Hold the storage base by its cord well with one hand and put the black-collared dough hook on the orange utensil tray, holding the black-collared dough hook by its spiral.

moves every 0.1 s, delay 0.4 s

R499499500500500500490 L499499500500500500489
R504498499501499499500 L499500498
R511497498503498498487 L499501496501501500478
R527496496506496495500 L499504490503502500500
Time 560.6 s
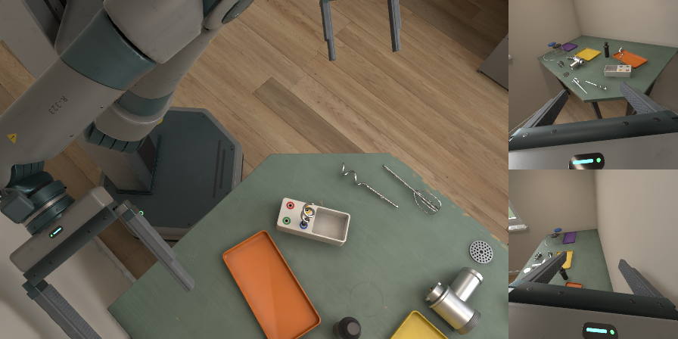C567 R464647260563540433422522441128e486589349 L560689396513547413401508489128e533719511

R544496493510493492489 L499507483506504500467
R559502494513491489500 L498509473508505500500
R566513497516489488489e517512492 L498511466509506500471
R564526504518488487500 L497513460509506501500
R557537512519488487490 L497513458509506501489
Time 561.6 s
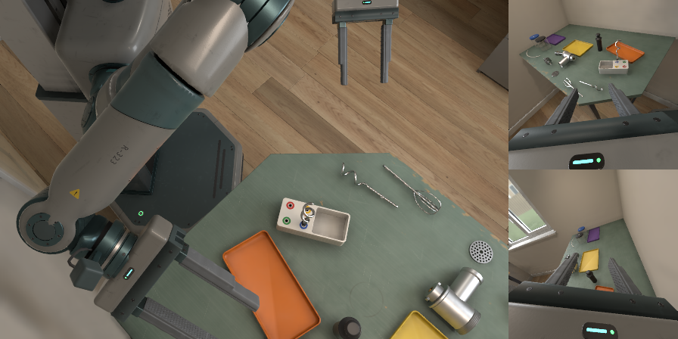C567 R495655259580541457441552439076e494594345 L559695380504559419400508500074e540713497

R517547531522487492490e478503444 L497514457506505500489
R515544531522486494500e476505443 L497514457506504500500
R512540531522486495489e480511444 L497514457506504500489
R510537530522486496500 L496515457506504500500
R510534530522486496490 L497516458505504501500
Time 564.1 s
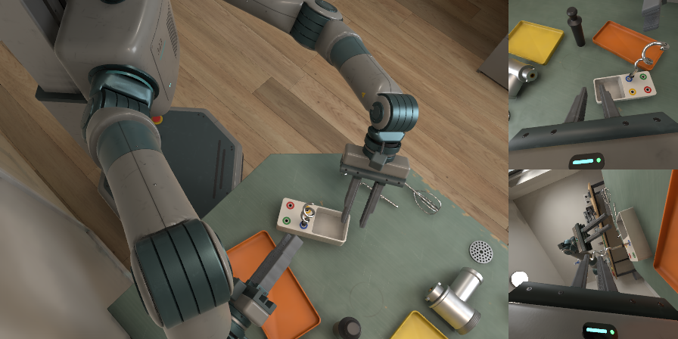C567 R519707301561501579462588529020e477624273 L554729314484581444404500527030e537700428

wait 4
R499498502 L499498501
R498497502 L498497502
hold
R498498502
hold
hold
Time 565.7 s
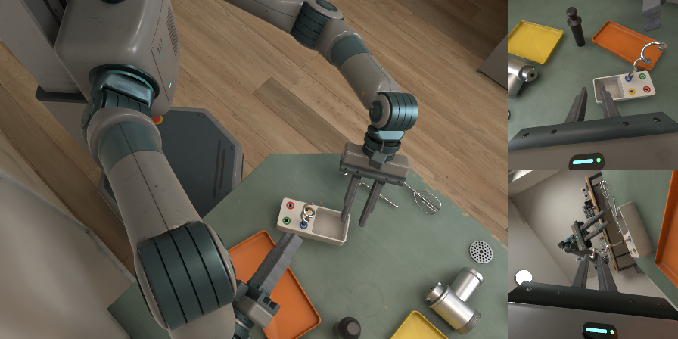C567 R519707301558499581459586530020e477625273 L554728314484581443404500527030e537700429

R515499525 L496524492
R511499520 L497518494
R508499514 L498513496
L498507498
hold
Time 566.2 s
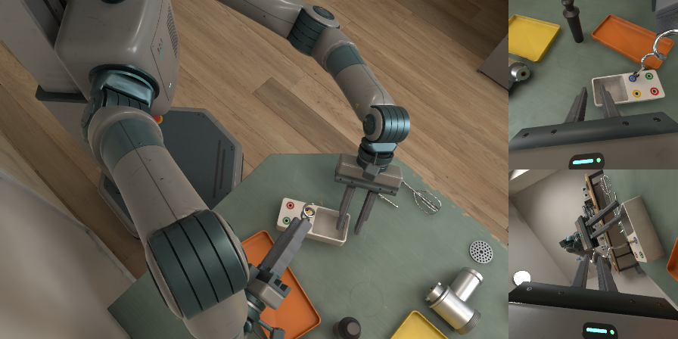C567 R525707310558499581459586530020e481624276 L552737311484581443404500527030e535704427

hold
R499499502 L499499501500500500488
hold
hold
hold
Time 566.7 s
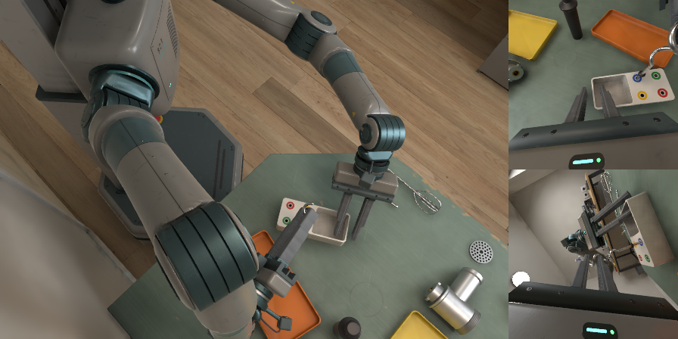C567 R527707314558499581459586530020e483624278 L552742310485581443404500526030e534707426

R499499501500500500496 L499498501500500500482
hold
hold
R499498501500500500484
hold
hold
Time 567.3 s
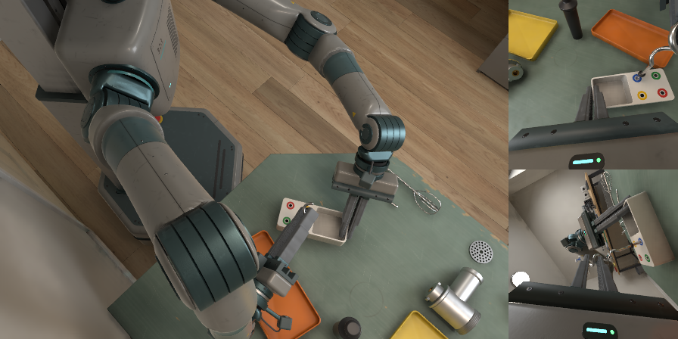C567 R527707314558499581459586530018e483624278 L552742310484581444404500526003e534707426

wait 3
R499497501
R499495501
R499491501
R499487501
R499484501499500499500
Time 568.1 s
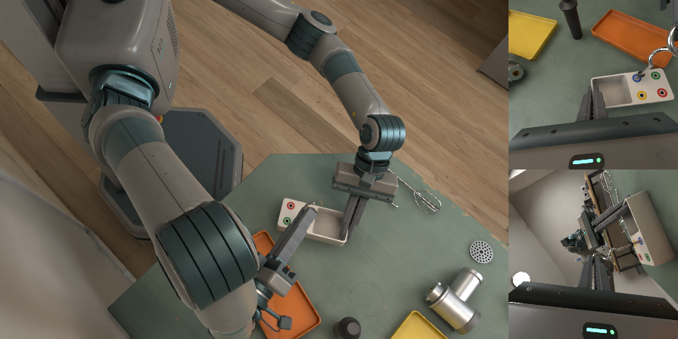C567 R527707314558499581459586530006e483624278 L552742309484581443404500526003e534707426

R499481501
R499478501
R499476500
R499476501
R499477501
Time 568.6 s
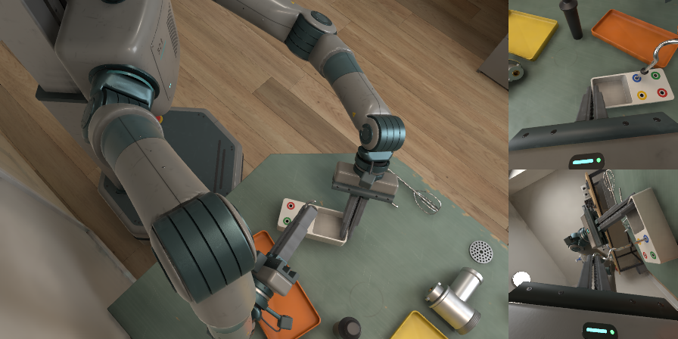C567 R527703314558500581459586530006e483621280 L552742309485581443404500526003e534707426

R499483501
hold
hold
hold
hold
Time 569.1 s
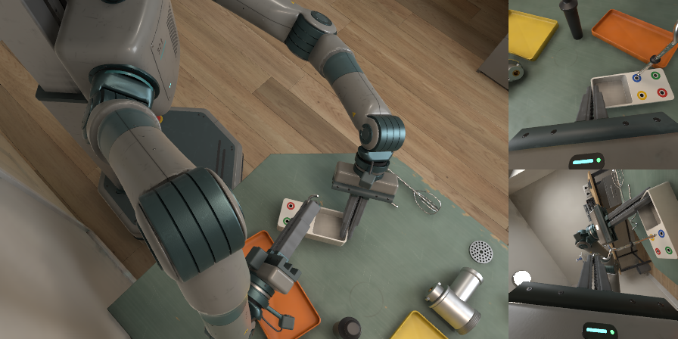C567 R527694314558500581459587529006e480613285 L552742309485581443404500526003e534707426

hold
R499498501498501499500
R499497499495501497500
R499496495489502495500
R498496492484502492500
R495498489480503491500
R492500487478502490500
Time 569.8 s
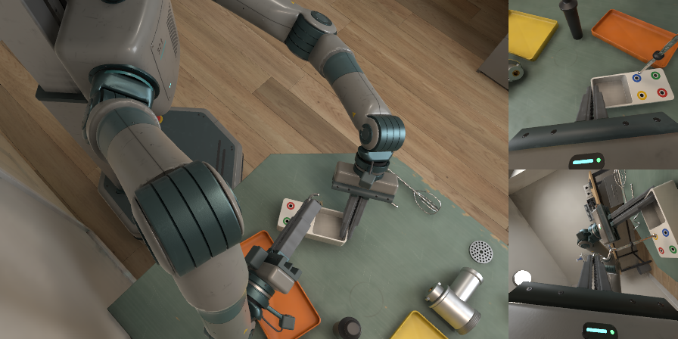C567 R528693314559500581460587529006e479612286 L552742309485581443404500526003e534707426

R488504485477502490500
R486508485476501490500
R483513486476500490500
R481515488475499490500e506495512
R479518488475498491500e510497512
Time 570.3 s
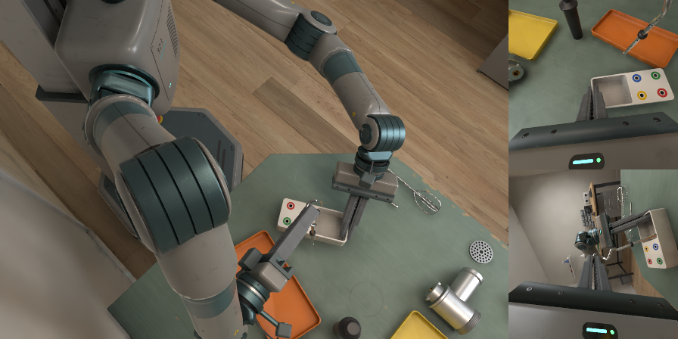C567 R526692310562513577470595508006e476606290 L552742309485581443404500526003e534707426

R479521489475498491500
R478523489475497492500
R476525489476496492500
R475527490476495493500
R475530490475494493500
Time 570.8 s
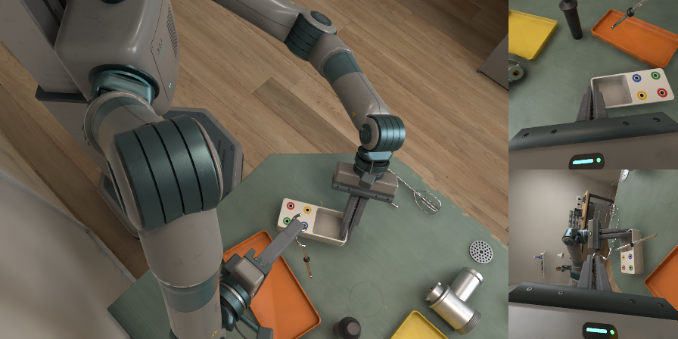C567 R519698304565530570483595475006e475602295 L552742309485581443404500526003e534707426

R475533490475494494500
R476535490475493494500
R476538491475493495500
R477541492476492495500
R480541493477492496500
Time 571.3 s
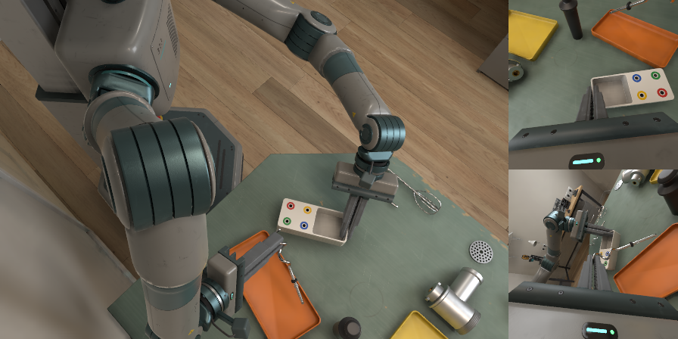C567 R511708300565544562494584446006e473601294 L552742309485581443404500526003e534707426

R485538494480493497500
R489530496484494498500
R493521498489496499500
R496511499
hold
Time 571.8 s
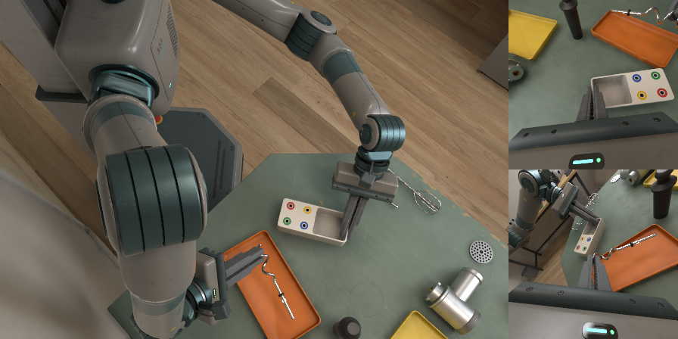C567 R501726296563560549507559420006e471604289 L552742309485581443404500526003e534707426

hold
R499499501499500500500
hold
hold
R499502501
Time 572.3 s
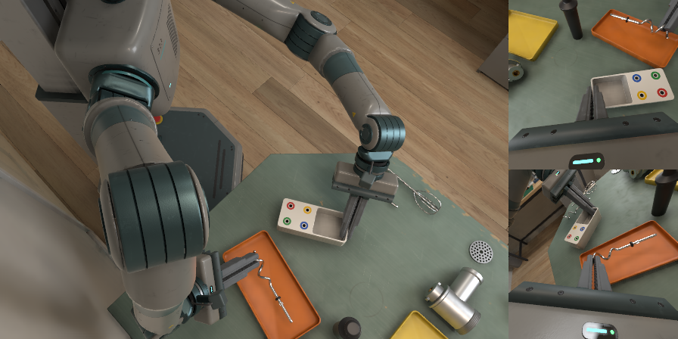C567 R499733295562565545511549413006e471607285 L552742309485581443404500526003e534707426

R499506501
R499511500
R499514500499501499500
R499515501
R499514501
R499511501
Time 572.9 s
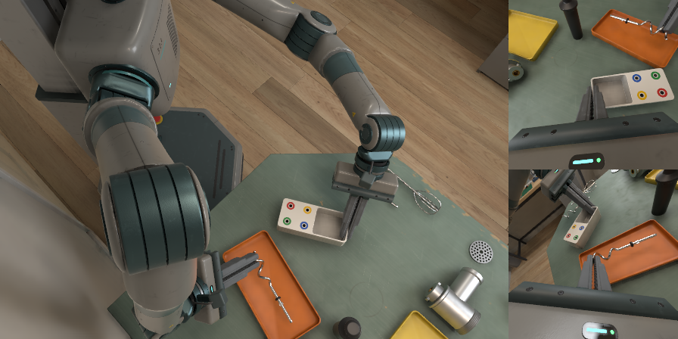C567 R499734295562565544511548413006e471608285 L552742310485581443404500526003e534707426

R499508501
hold
hold
hold
hold
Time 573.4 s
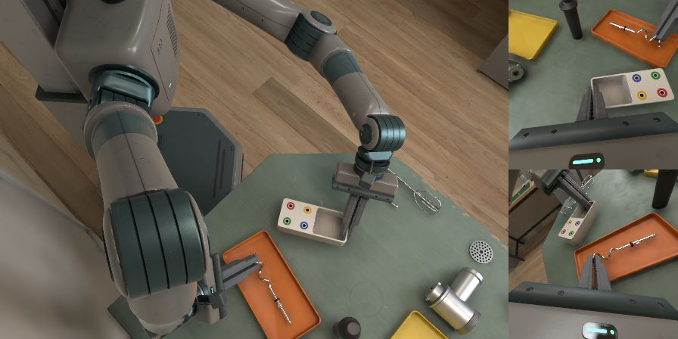C567 R499740295562565543511548413006e471613280 L552742309485581443404500526003e534707426

R499499501500500500511
hold
hold
hold
R498497500
R497493498
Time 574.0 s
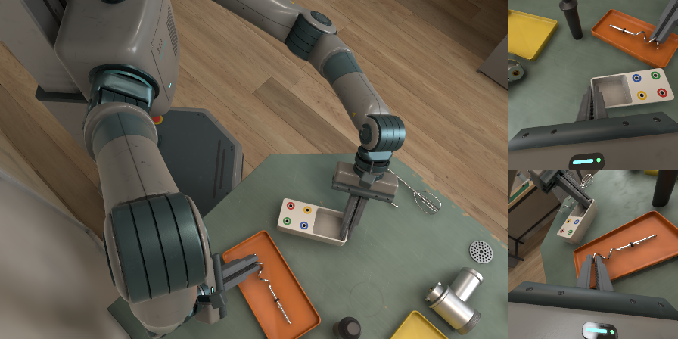C567 R499741295562565543511548413017e471614279 L552742309485581443404500526003e534707426

R495486494 L498498501500500500510
R494477489499500502500
R495466486498500503500 L498499501500500500523
R501455485496499505500 L499499501
R506450486495499506500 L500497502
R512449488496500506500 L500492504
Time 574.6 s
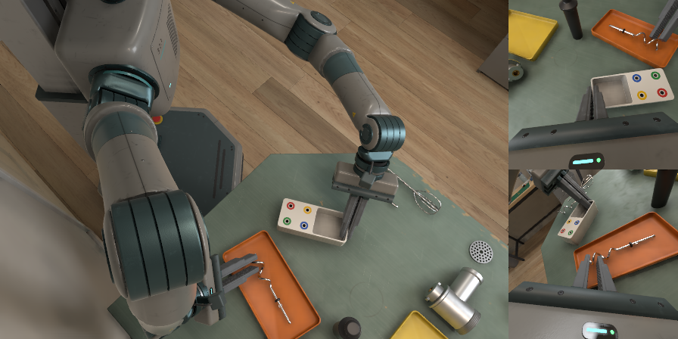C567 R499740294562565543511548413017e471613280 L552742309484581443404500526007e534707426

R513455491496500505500 L501484507e502495501
R511465494 L501473511e504492505
R508477496 L501464515499498497500
L500457521497494492500
R501494500500500500500 L495456525495491488500
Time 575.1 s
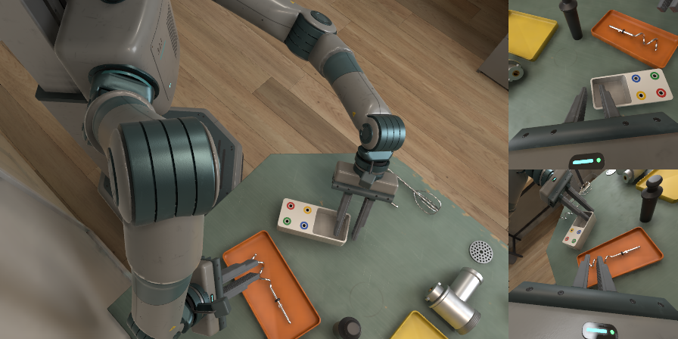C567 R500723288558571541508544411017e475600298 L552741310484581444404500526030e534707426

R500497501 L487459530493489486500
L483467530494490488500
L483477525496493491500
L487486517498496495500
hold
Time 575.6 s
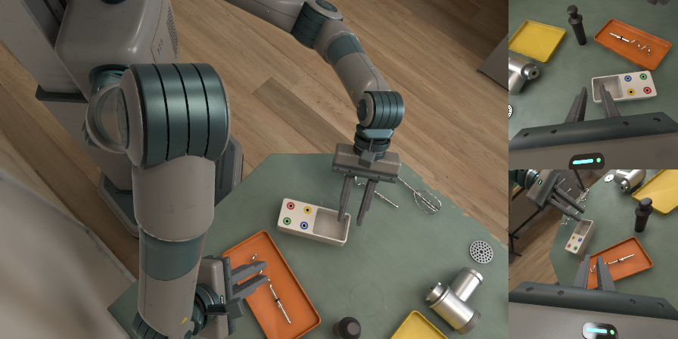C567 R503714286555573539507543410017e477595308 L553728316493580441403507521030e538703433

hold
hold
hold
hold
hold
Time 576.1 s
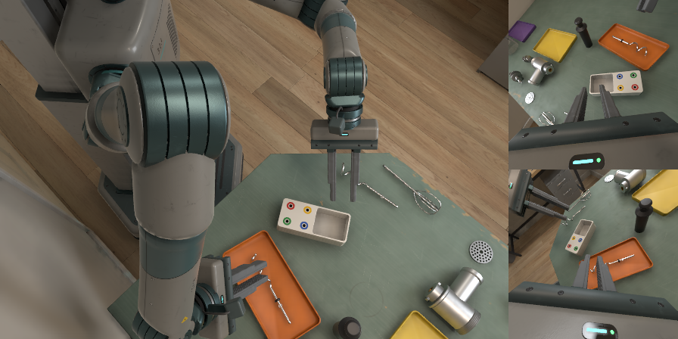C567 R503714286555574539507543410017e477595308 L548719325509577436403520511030e542703444

hold
hold
hold
hold
hold
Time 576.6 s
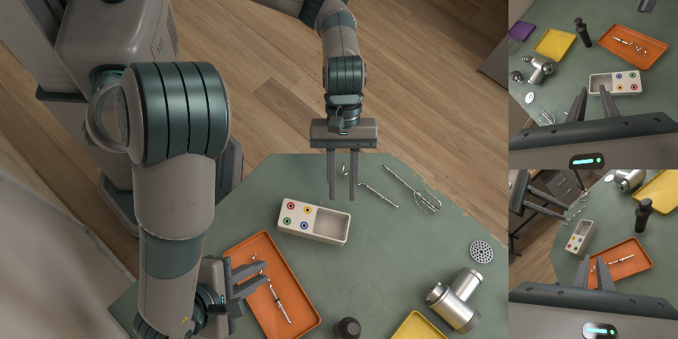C567 R503714286555574539507543410017e477595308 L547719325509577436403520511030e542703444

hold
hold
hold
hold
hold
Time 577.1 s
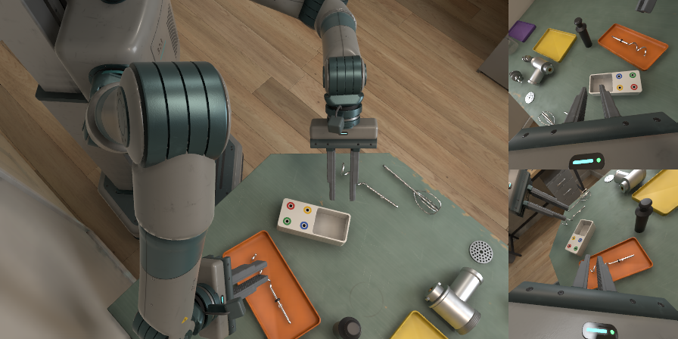C567 R503714286555574539507543410017e477595308 L547719325509577436403520511030e542703444

done
